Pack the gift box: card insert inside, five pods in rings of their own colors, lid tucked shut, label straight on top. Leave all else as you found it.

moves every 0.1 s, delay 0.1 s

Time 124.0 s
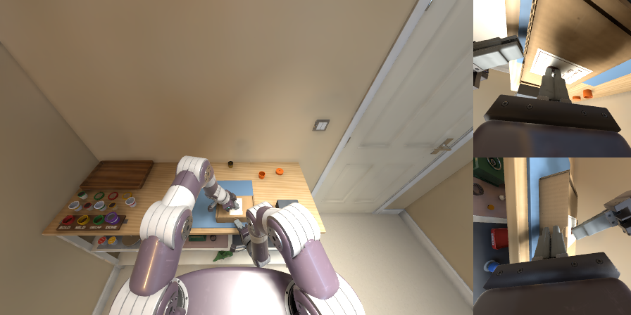C544 R503719348455537581482407533007e524630310 L505710366548586514473500596005e471596331

L500501485
L501501486
L501500489
L500500493
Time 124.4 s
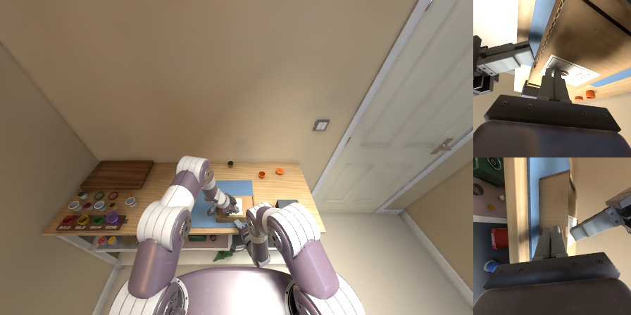C544 R503720348455537581482407533006e524630310 L505710361549586514473499596005e472595330

hold
hold
R505494495500500500540 L500492499500500500540
R513488491500500500540 L499483499500500500540
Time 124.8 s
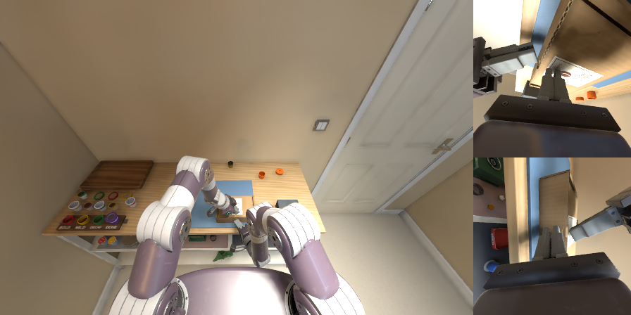C544 R503719348455537581482407533006e524630310 L505710360549586514473500596005e472595329

R525482490498500498532 L494473499500498500528
R535479493495500497500 L487468500499497501500
R543479498493500496500 L473473502499494501500
R547479502491500495500 L460483503499491501500
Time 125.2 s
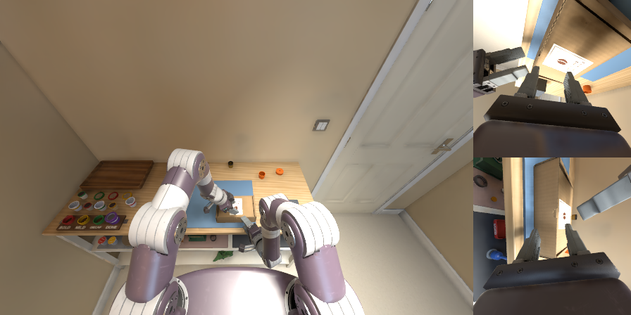C544 R515711345457543579479410538050e534621313 L500698360547587515470500595050e469585327

R547479503491500495500 L453489503499491501500
R546479503491500495500 L451491503499490502500
R545480502491500495500 L451492503499490502500
R542481501492500495500 L452492502499490502500
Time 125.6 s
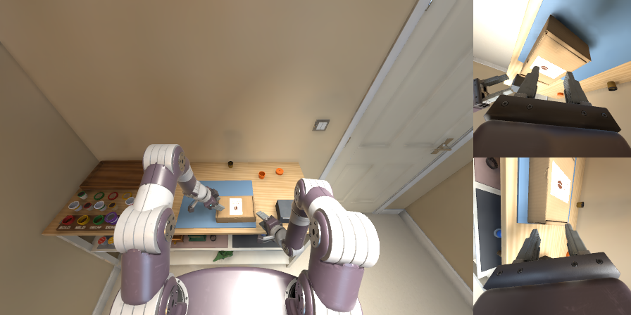C544 R535702346460556572473417550050e558604315 L480693362543588520456501590050e457579325

R532486501494500496500 L454492503499490502500
R521491501496500497500 L459493503499491502500
R510495501 L469495503500493501500
R503498500499501500500 L479497501500496501500
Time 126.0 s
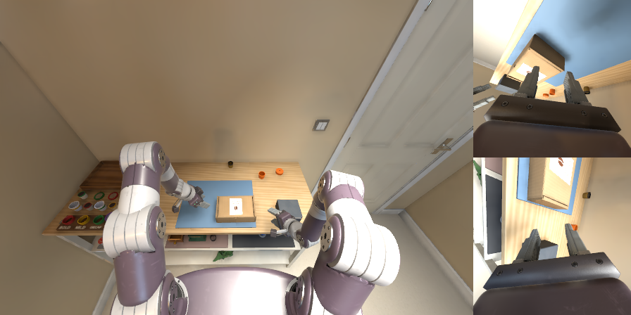C544 R548697347463564568469423556050e570592311 L461690363538589525444501583050e445576323

R501499499 L489498500500498501500
hold
hold
hold
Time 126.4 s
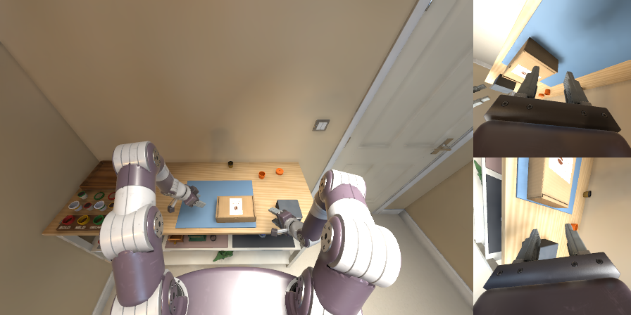C544 R548697347463564567469423557050e571591311 L457690364537589526442501581050e442575322

hold
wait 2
L500500500
hold
L500499499
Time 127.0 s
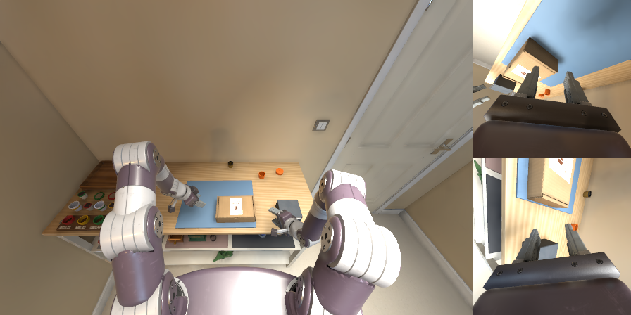C544 R548697347463564567469423557050e571591311 L457690364537589526442501581050e442575322

hold
hold
hold
hold
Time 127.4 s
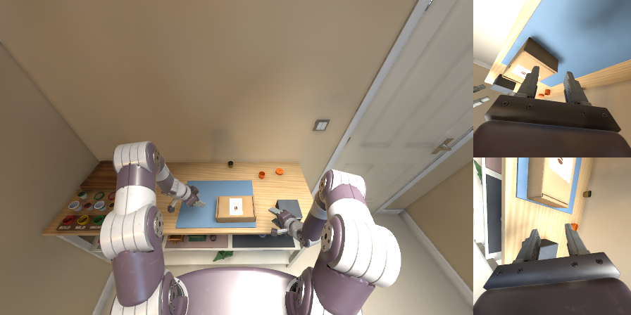C544 R548697347463564567469423557050e571591311 L457690364537589526442501581050e442575322

hold
hold
hold
hold
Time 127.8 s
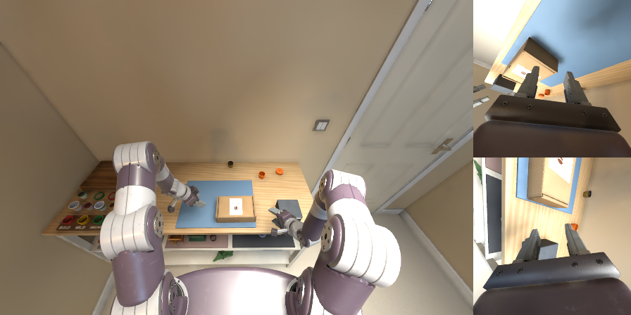C544 R548697347463564567469423557050e571591311 L457690364537589526442501581050e442575322

done
